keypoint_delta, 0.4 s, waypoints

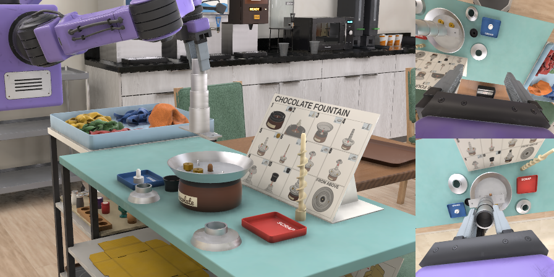R -22 157 1529, 17 98 11, 55 0 -83, 38. L -92 75 1747, 0 100 0, -53 0 85, 94. Base. Camera 537, 0 23 97, 100 0 0

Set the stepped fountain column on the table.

R369554568494499493494500523 L499500500501500500501500500 B500500500
